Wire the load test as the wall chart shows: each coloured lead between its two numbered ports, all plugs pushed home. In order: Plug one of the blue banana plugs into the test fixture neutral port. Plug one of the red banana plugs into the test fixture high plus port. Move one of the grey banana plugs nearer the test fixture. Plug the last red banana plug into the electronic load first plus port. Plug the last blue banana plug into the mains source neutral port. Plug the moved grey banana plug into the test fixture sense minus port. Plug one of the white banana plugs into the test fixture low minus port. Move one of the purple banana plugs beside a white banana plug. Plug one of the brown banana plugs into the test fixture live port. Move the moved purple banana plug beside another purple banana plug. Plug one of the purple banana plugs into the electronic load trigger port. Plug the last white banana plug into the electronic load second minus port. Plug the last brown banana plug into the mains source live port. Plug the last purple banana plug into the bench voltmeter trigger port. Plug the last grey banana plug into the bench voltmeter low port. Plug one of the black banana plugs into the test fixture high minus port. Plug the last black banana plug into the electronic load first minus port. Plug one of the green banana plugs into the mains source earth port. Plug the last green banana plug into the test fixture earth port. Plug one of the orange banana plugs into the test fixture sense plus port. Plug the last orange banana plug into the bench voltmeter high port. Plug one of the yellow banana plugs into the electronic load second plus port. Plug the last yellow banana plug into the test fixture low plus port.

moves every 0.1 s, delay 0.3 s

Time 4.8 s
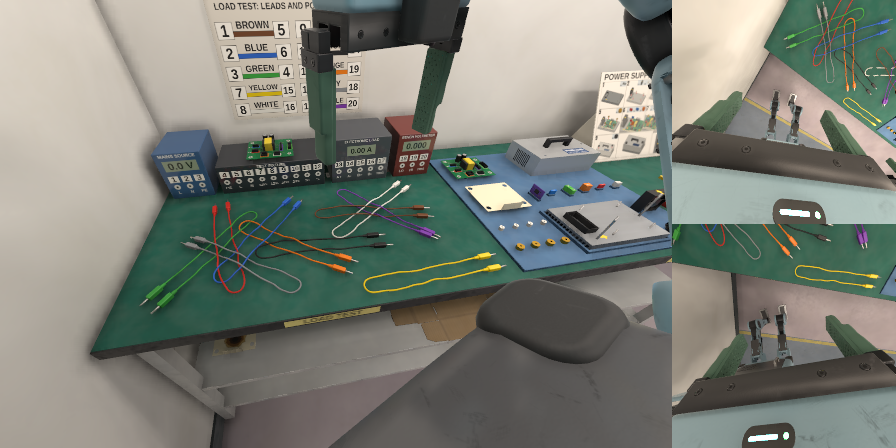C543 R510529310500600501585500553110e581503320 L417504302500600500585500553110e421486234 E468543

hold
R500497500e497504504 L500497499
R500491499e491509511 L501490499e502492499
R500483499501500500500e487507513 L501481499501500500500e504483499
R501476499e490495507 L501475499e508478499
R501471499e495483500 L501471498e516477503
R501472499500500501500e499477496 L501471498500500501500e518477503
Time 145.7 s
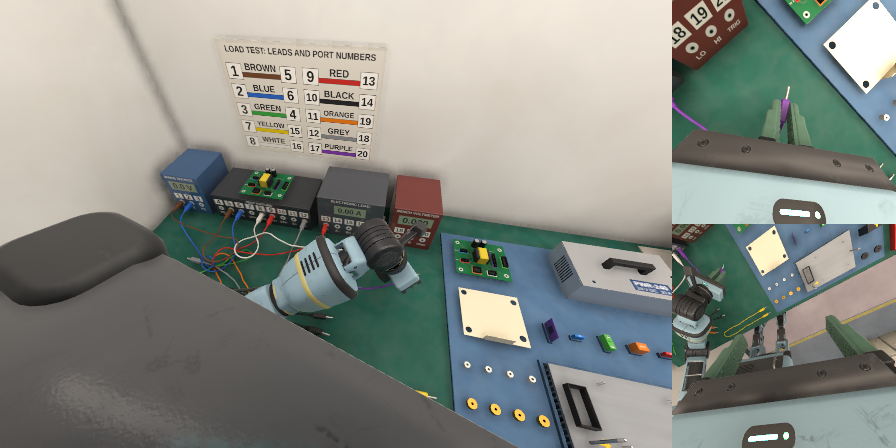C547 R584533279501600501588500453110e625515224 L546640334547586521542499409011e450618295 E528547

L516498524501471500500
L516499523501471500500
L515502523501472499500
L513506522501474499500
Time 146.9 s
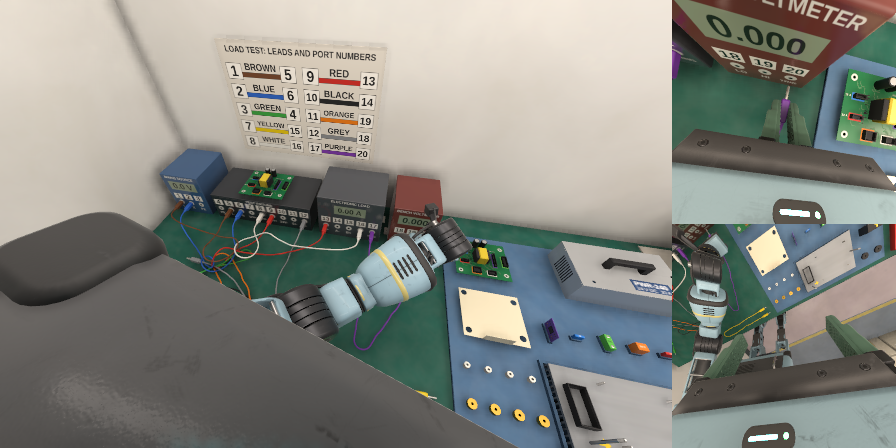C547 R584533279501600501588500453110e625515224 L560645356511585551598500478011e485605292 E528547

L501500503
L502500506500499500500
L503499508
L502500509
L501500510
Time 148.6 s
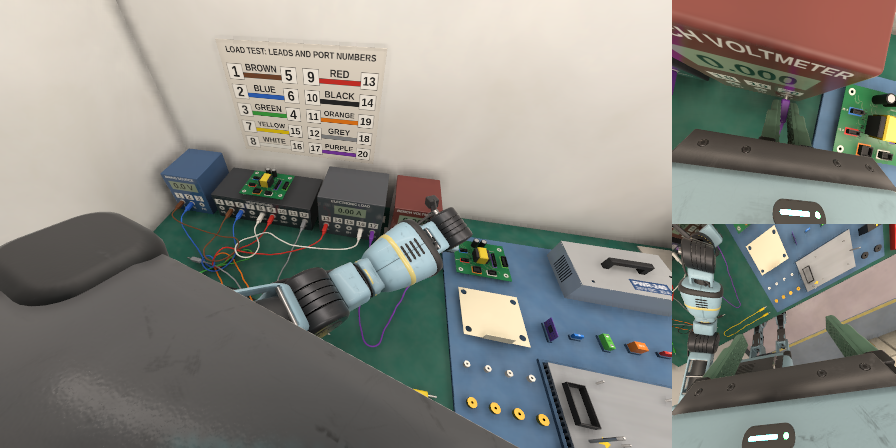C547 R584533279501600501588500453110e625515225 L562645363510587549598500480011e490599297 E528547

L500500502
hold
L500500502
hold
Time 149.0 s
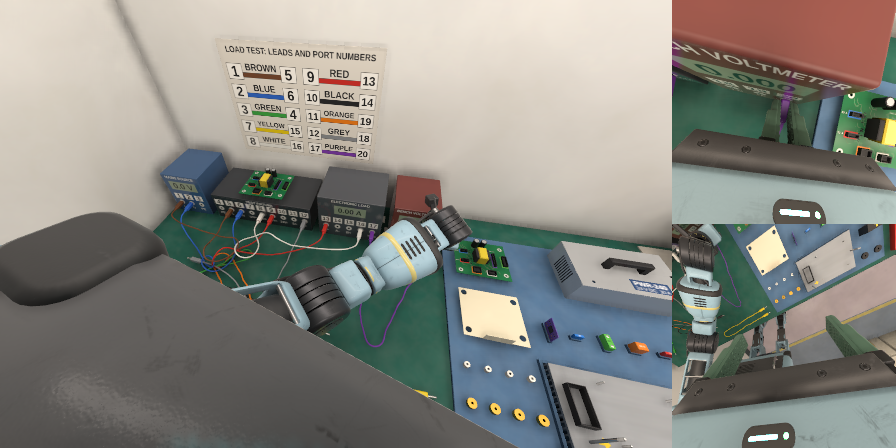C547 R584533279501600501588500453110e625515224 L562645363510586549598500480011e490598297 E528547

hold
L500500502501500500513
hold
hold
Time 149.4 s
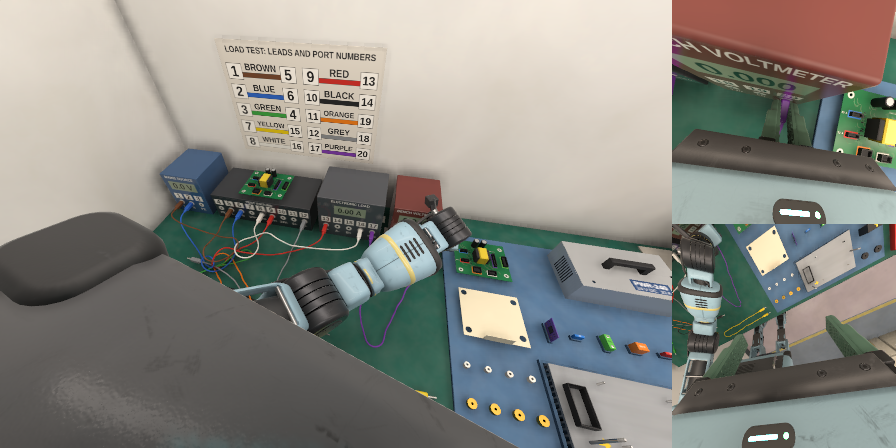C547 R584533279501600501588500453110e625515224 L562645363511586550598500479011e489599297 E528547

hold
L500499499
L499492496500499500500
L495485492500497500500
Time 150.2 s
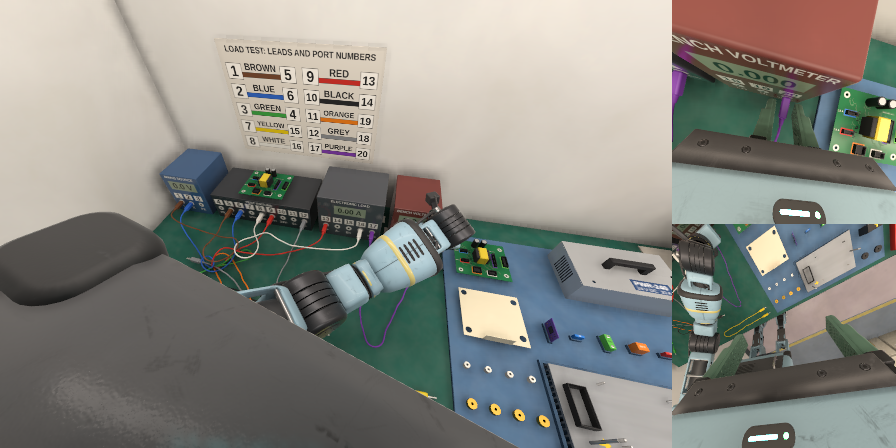C547 R584533279501600501588500453110e625515224 L558639360508586551599500484024e486603295 E528547

L431499499499482501500e463524494
L430499500499482501500
L430499500500482501500
L430499499500482500500
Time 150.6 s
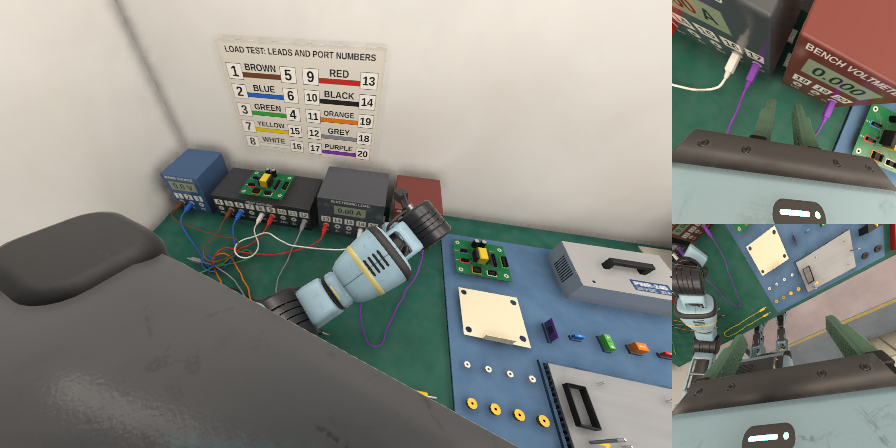C547 R584533279501600501588500453110e625515224 L537635358498586552600499505024e476611293 E528547

L430499499500482500500
L431499499499482501500
L431499499499482501500e466508494
L431499499500482500500
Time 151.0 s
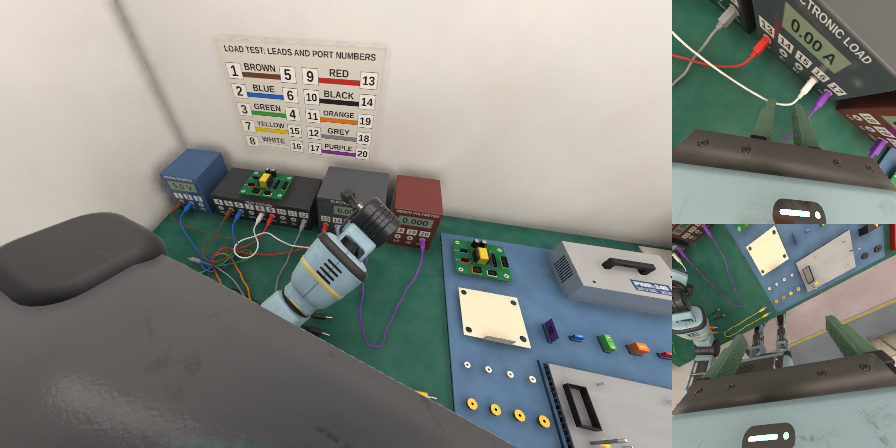C547 R584533279501600501588500453110e625515224 L507634358485586549595499530024e461619289 E528547

L430499499500482500500
L431499498499483500500
L432499498499483501500
L432498499500482501500e479503491
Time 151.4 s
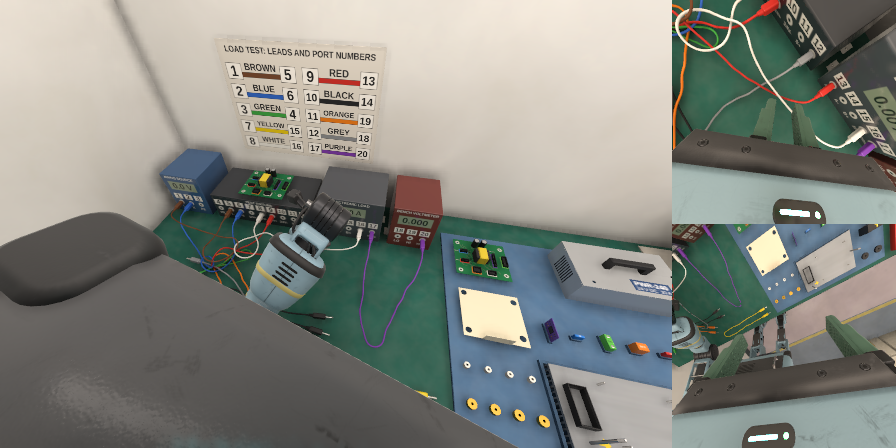C547 R584533279501600501588500453110e625515224 L478634358473586543585499553024e447623285 E528547

L432498499500482500500e484502490
L432499498500483500500e484501492
L433499498500483500500
L433501498500483501500
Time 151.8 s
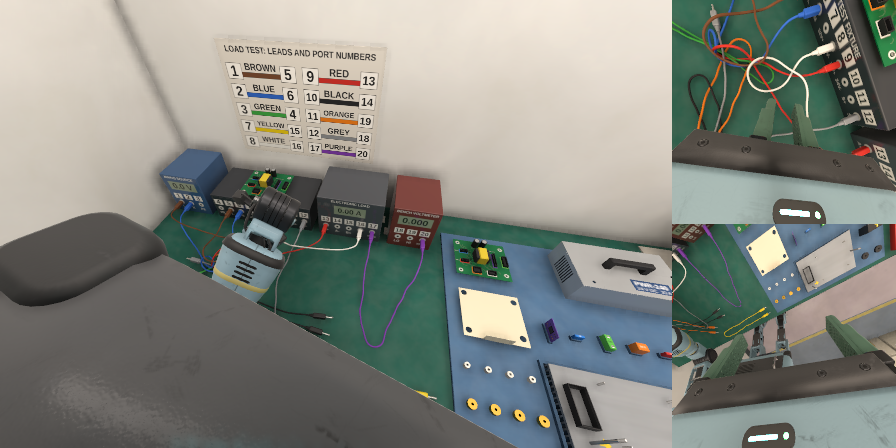C547 R584533279501600501588500453110e625515224 L448633357463586534568500573024e436625281 E528547

L435509499500483501500
L438518498500484500500
L451521498500487500500
L466519499500491500500
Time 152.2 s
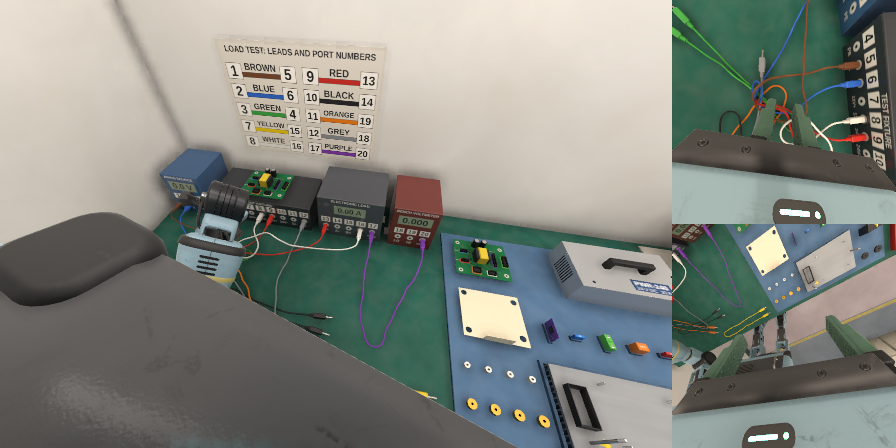C547 R584533279501600501588500453110e625515224 L419634356456586524548500588024e428625279 E528547

L482514501
L492507501
hold
L500501500
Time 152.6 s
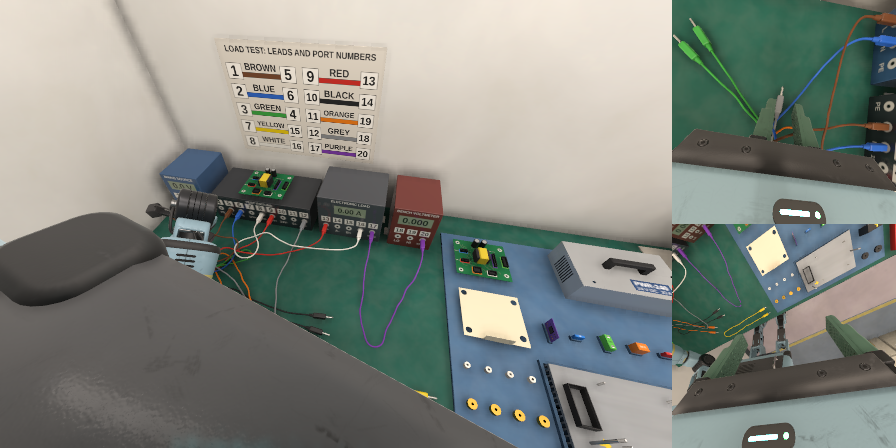C547 R584533279501600501588500453110e625515224 L400643356453587516532500595024e423624276 E528547

hold
hold
L497504501500500500497
L494508501500501500495e494499496
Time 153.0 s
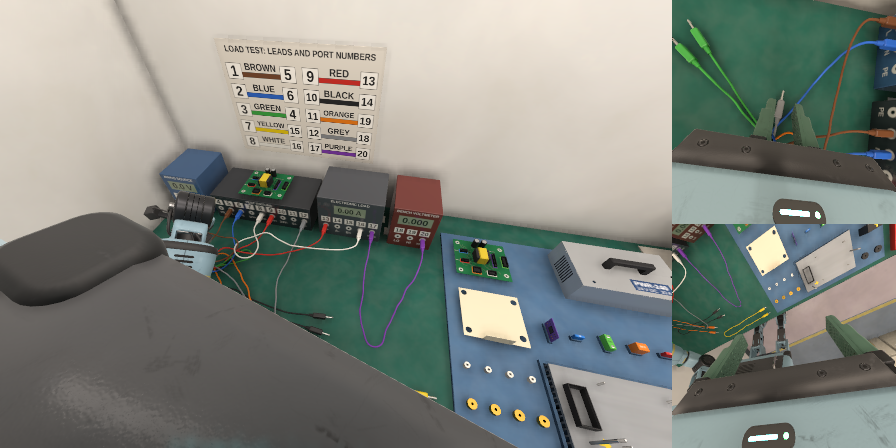C547 R584533279501600501588500453110e625515224 L400643356453587516532500595024e422624276 E528547

L492515501500502500500e493500494
L491519502500502500500e495501493
L494520501
L498516501
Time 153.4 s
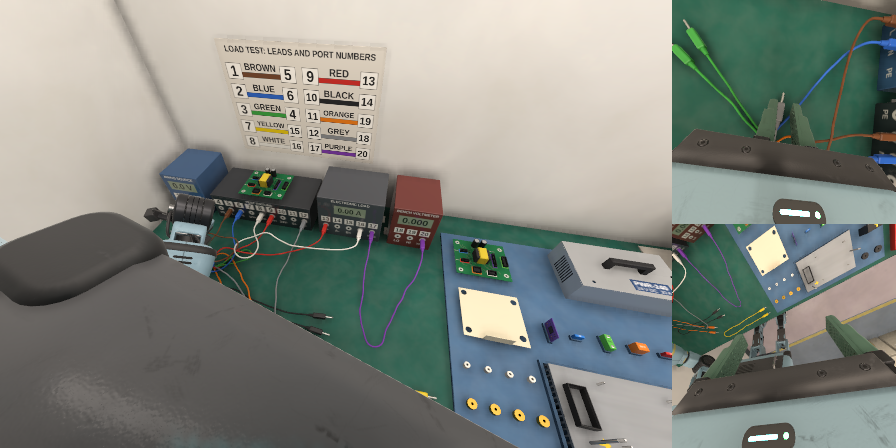C547 R584533279501600501588500453110e625515224 L398647356453587516533500594019e421624275 E528547

L500511500
L501506500
L503503499
L506501498
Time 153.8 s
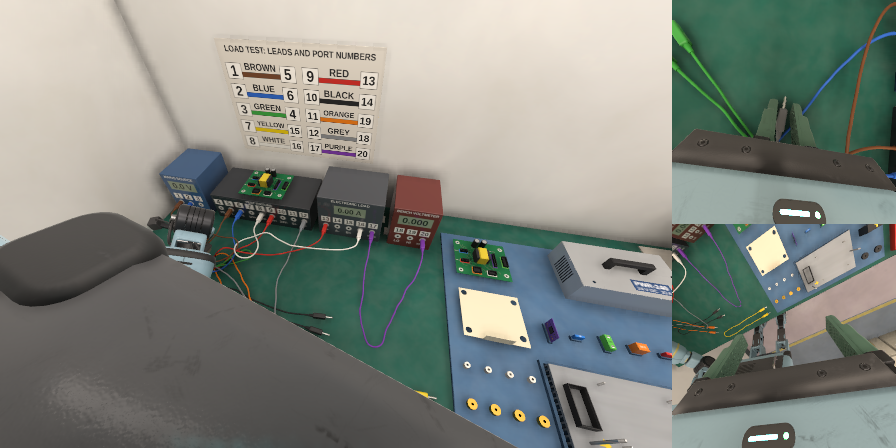C547 R584533279501600501588500453110e625515224 L396653356453587517534500594019e420625273 E528547

L508500497
L508500497
L506502498
L503503499500501500500
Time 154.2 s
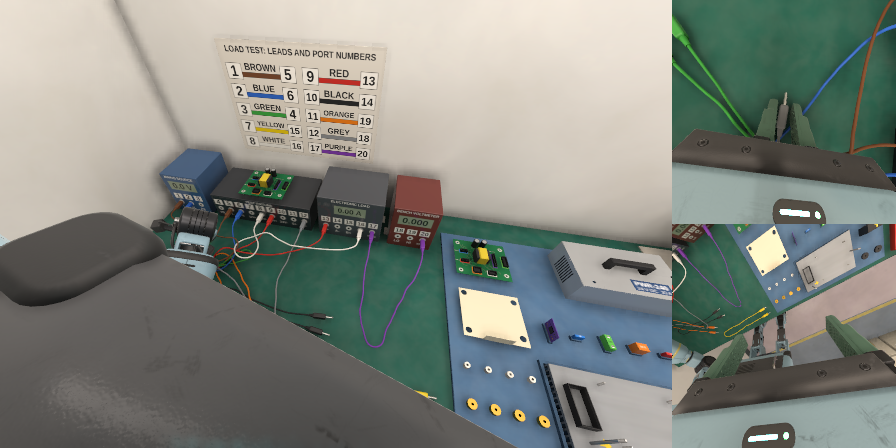C547 R584533279501600501588500453110e625515224 L398654356453587517534500594019e421625272 E528547

L501504500
hold
L501504500500500500481
hold
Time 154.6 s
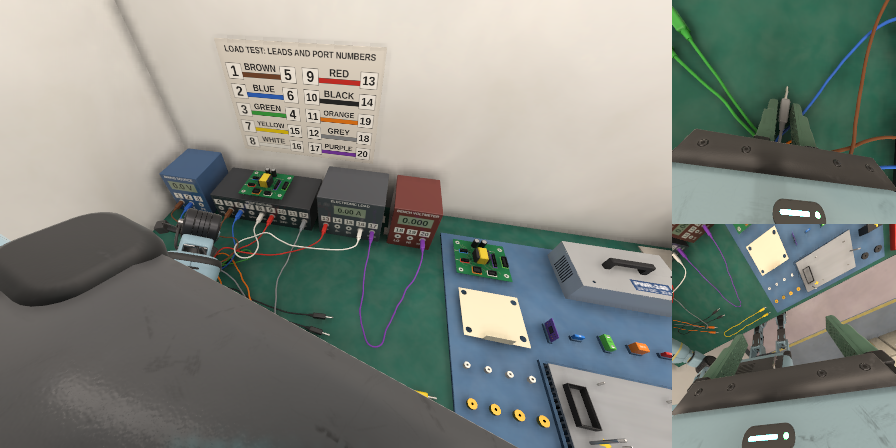C547 R584533279501600501588500453110e625515224 L399654355453586517535500594019e422625272 E528547

L501504500500500499500
hold
hold
hold
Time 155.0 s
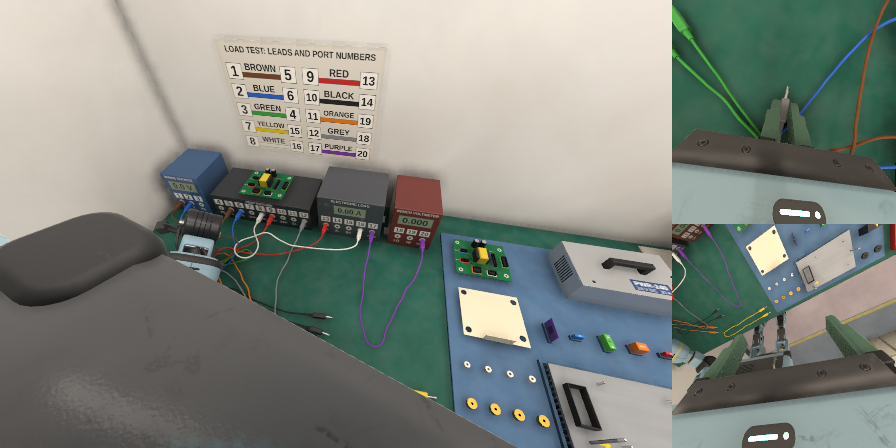C547 R584533279501600501588500453110e625515224 L399654355452586517534500594011e422625272 E528547

L501496501500501499500
L503486502500502499500
L507468504500506500500
L515455505500510501500
L531456508501515501500e496495514
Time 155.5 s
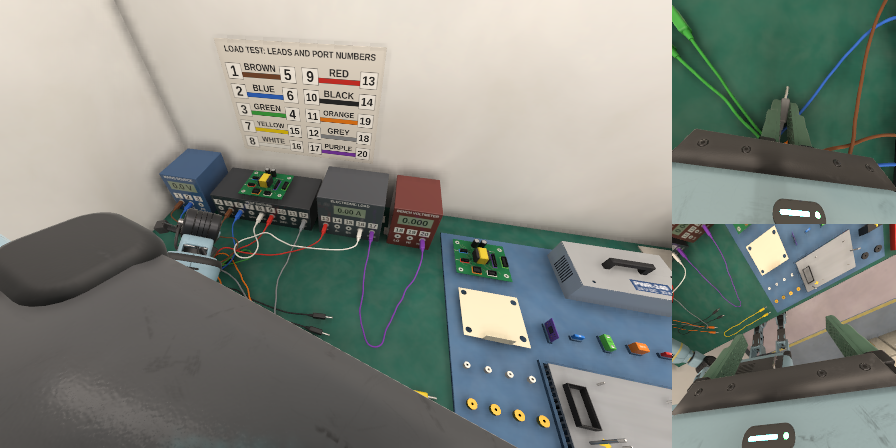C547 R584533279501600501588500453110e625515224 L399653355453586517535500594011e422625271 E528547

L547464512501519501500
L558475510500520502500
L563483506500519502500
L565492501501518501500
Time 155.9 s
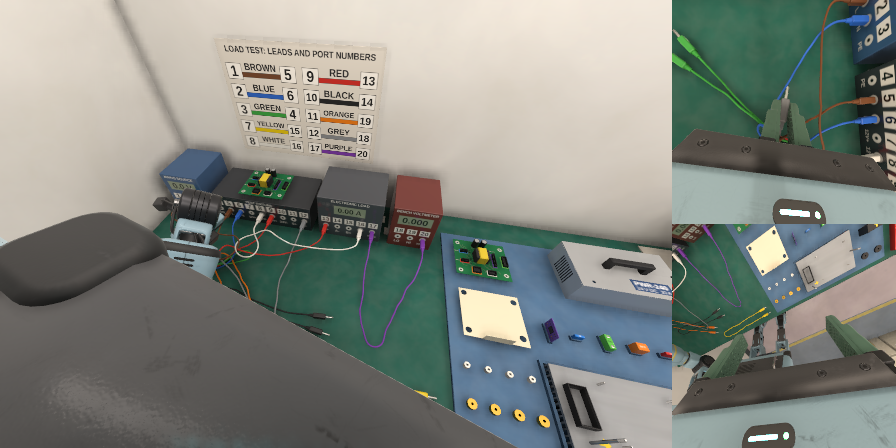C547 R584533279501600501588500453110e625515224 L409636358456586527551500586011e421624276 E528547

L565497498501516500500
L566501496501515500500e521502503
L566502496501515501500
L566504497501515501500
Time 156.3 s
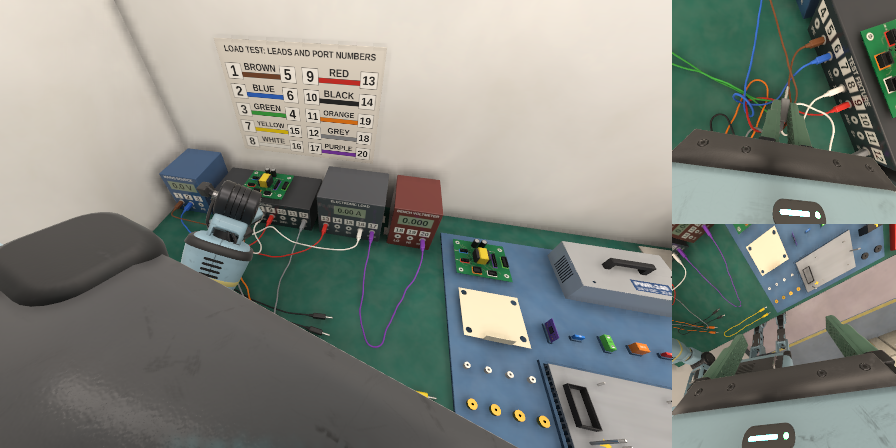C547 R584533279501600501588500453110e625515224 L436630360463584539573500568011e427624280 E528547

L566504498501516500500
L566505498501517500500
L566506498501517500500
L566508498501517500500e524496505
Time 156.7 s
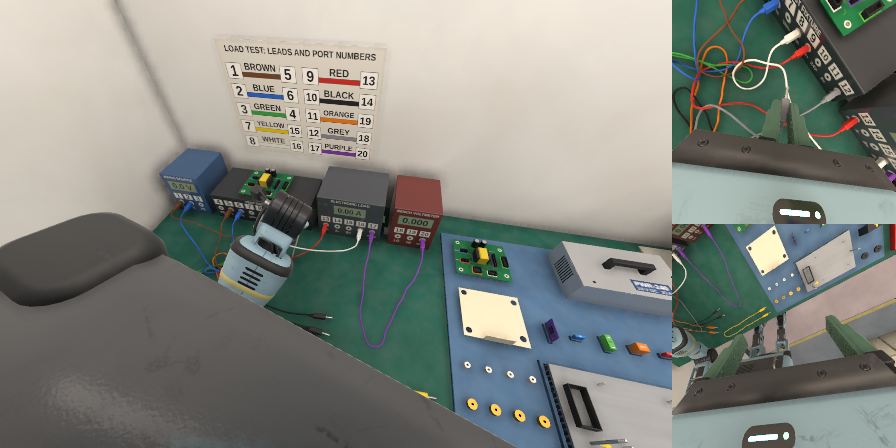C547 R584533278501600501588500453110e625515224 L465630359472583548586500551011e437625281 E528547

L567508499501517500500e524495506
L567508499501518500500e525494506
L567508499501518500500e527493506
L566507499501518499500e527491506
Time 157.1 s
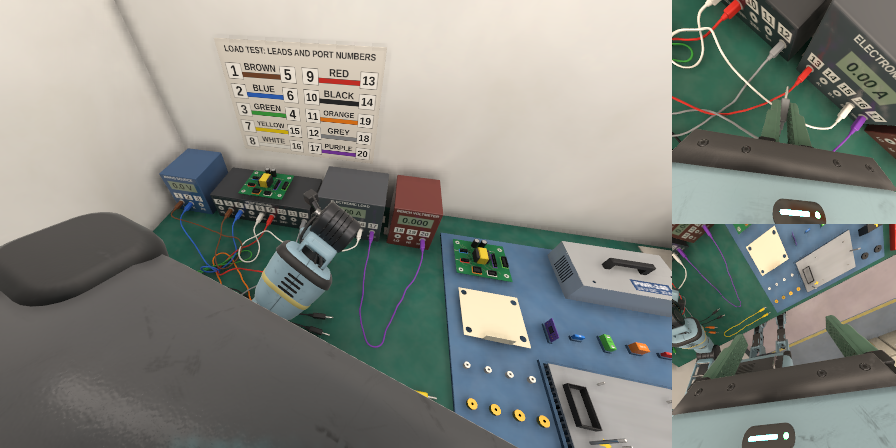C547 R584533279501600501588500453110e625515224 L493633358484582555596501527011e448624283 E528547

L566508499501518499500e527490507
L563511500502518499500
L557516502501517500500
L538519505501512499500
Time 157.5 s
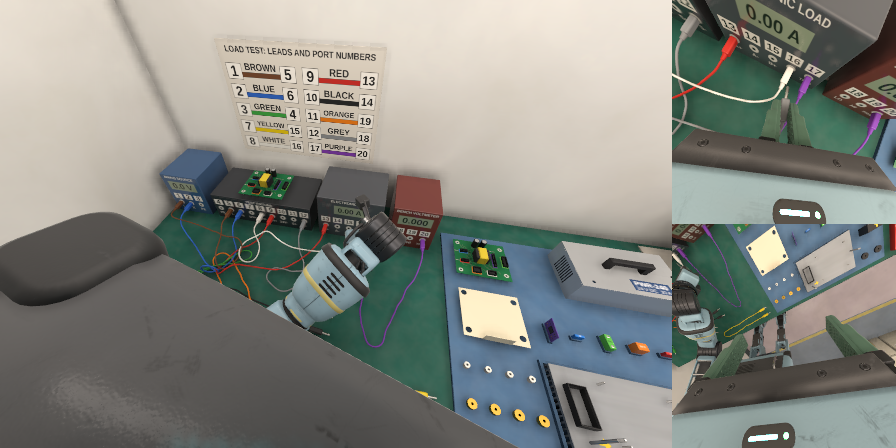C547 R584533279501600501588500453110e625515224 L522636357499581558600500501011e460621286 E528547

L517520507501508499500
L504514506500504499500
L500505505
L500500503
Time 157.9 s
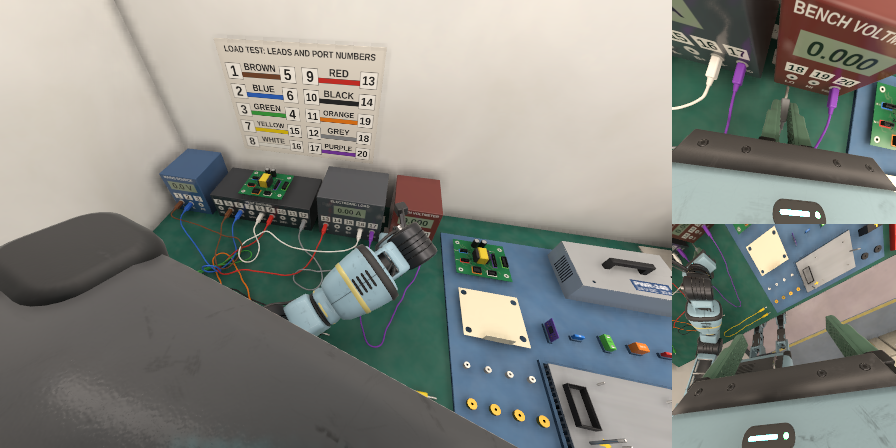C547 R584533279501600501588500453110e624515224 L542643358511580559598501481011e470616288 E528547

hold
hold
hold
L501500504
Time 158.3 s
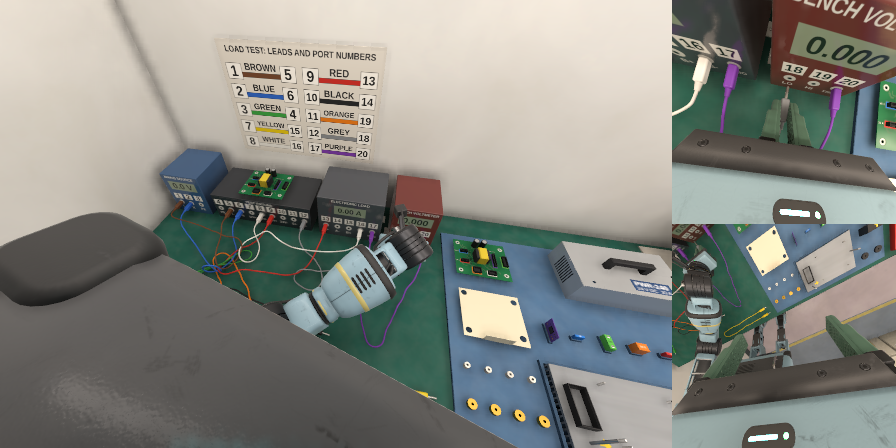C547 R584533279501600501588500453110e625515224 L543645360513580559598500478011e470616289 E528547

L502500507500499500500
L503500508
L502500508
L502499510
L502499510
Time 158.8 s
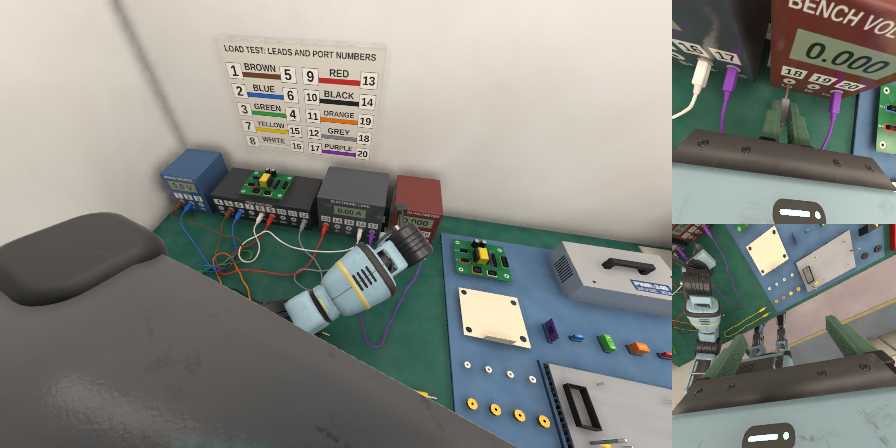C547 R584533279501600501588500453110e625515224 L543645362513580559598500479011e471615290 E528547

L502500508
hold
hold
hold
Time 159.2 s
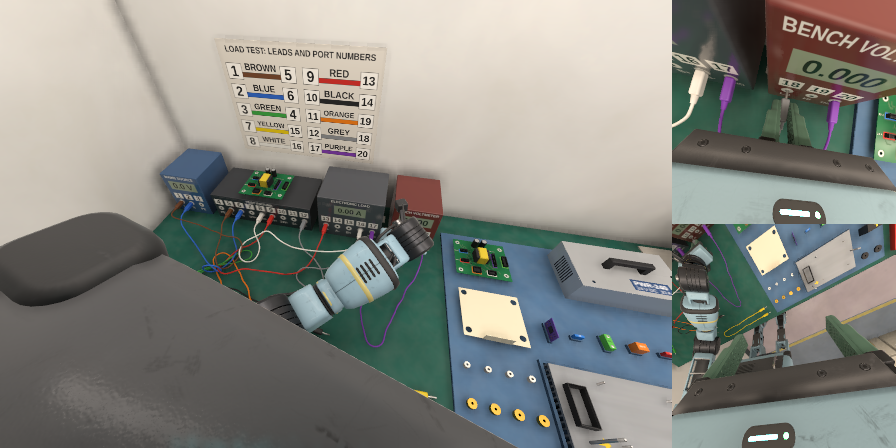C547 R584533279501600501588500453110e625515224 L544645365512580559598500479011e472613292 E528547

L501500504
L501500508
L502500511
L502501513
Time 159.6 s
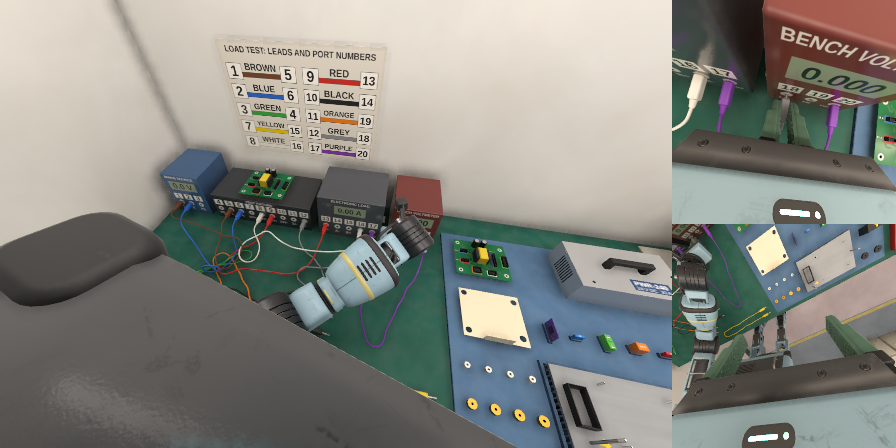C547 R584533279501600501588500453110e625515224 L544645365512580559598500479011e473613293 E528547

L502501512
hold
L501501505
L500501502
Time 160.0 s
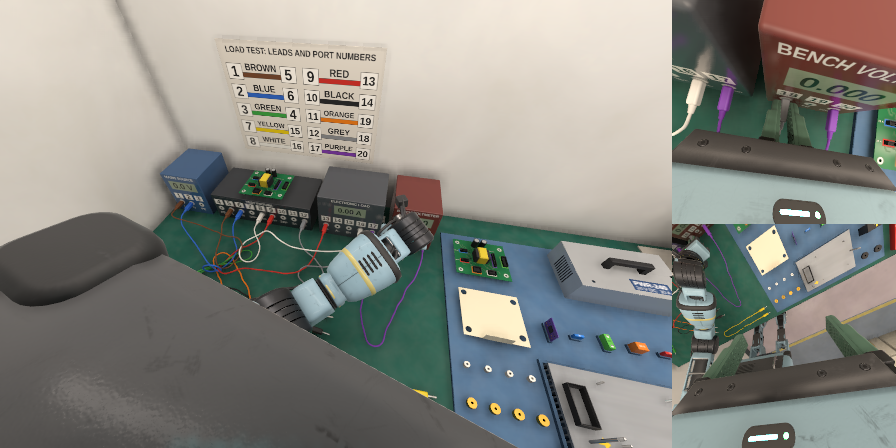C547 R584533279501600501588500453110e625515225 L545645368512581558598500479011e474612295 E528547

hold
hold
L500500502
hold
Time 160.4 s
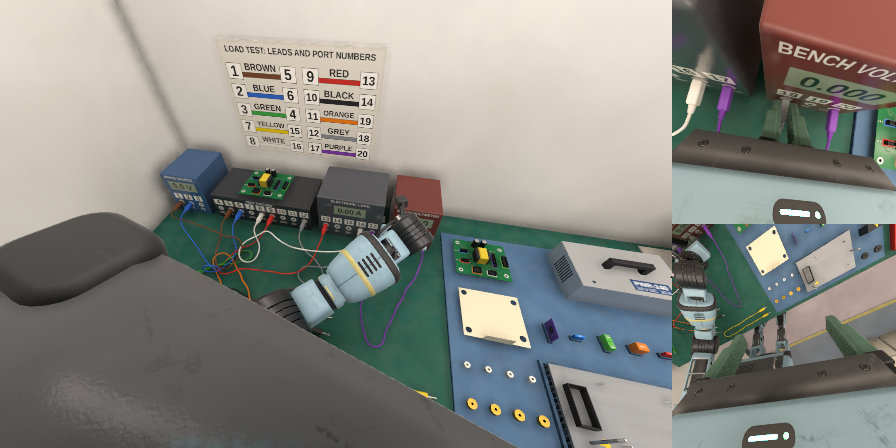C547 R584533279501600501588500453110e625515224 L544645367512580558598500479011e473612293 E528547

L500500501500500500500
hold
hold
hold
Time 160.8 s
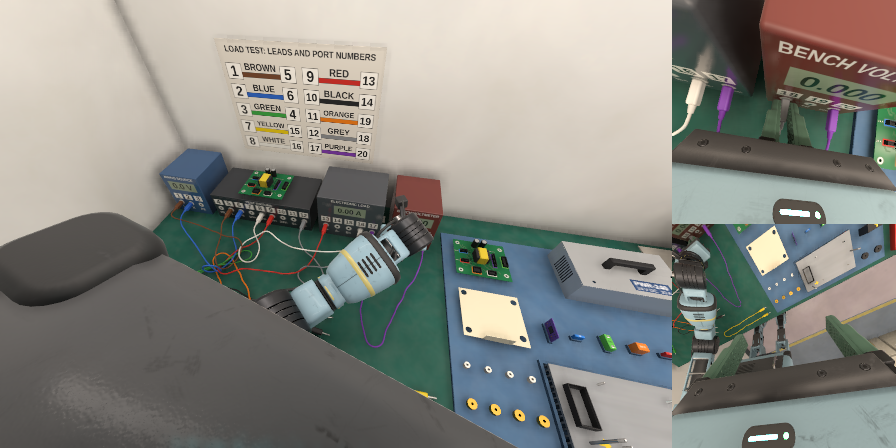C547 R584533279501600501588500453110e625515224 L544645367513580558598500479011e473612293 E528547

L500500500
hold
hold
hold
L500500500500500500513
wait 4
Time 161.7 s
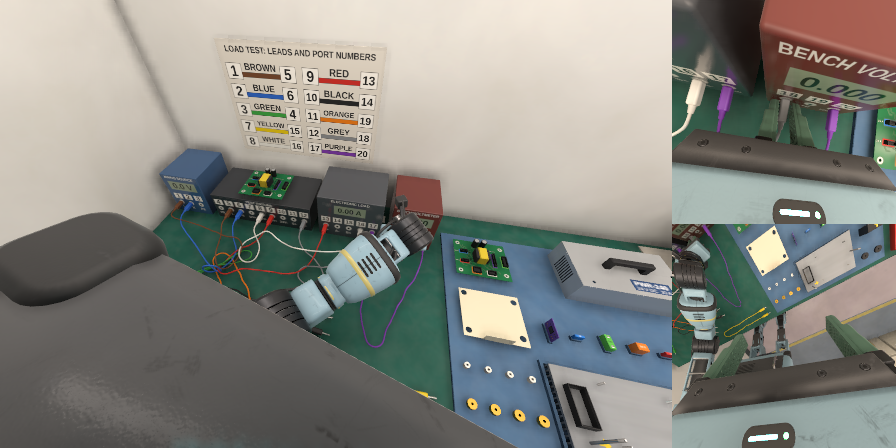C547 R584533279501600501588500453110e625515224 L544645367513580558598500479023e473612293 E528547

L500497498
L499491496501501500500
L494483487500505500500
L486478477499511501500
L477483471499518501500
L469494468498524501500
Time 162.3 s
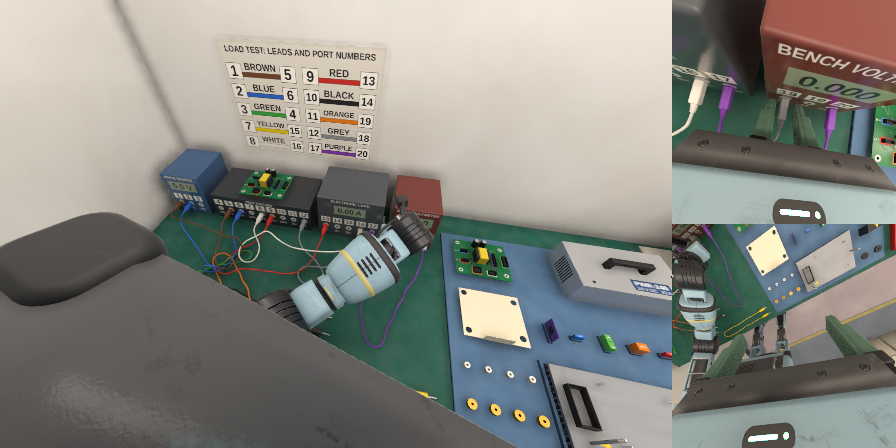C547 R584533279501600501588500453110e625515224 L544643366513580559598500479024e473612293 E528547

L464503467497527502500
L463505467498528502500
L463505467498529502500e438504497
L462505467498529502500
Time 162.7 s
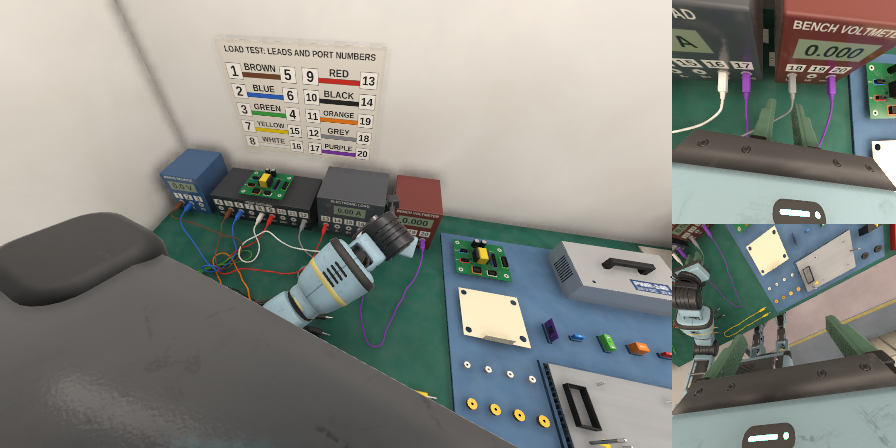C547 R584533279500600501588500453110e625515224 L535637355526581553590500456024e458619290 E528547

L461505467498528502500
L461506466498528502500
L461505466498528503500
L461505466498528503500
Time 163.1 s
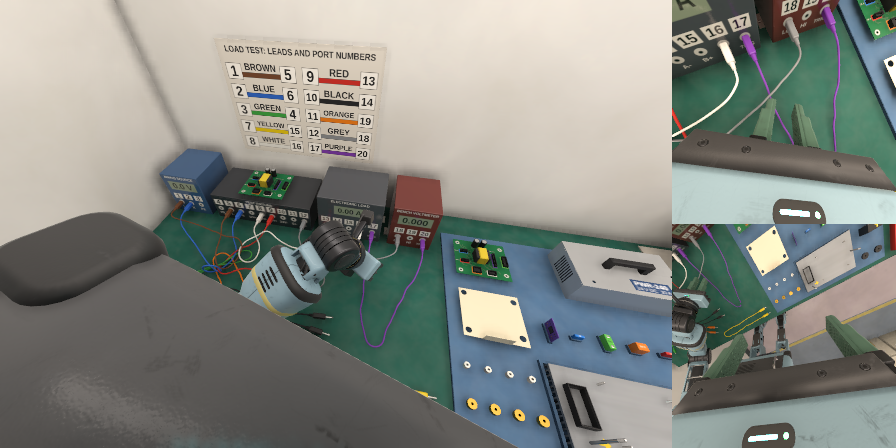C547 R584533279501600501588500453110e625515224 L519638341543583536564501423024e433622287 E528547

L461505467499528502500
L462505469499527502500
L468504474499522502500
L476502481499516502500e475483498
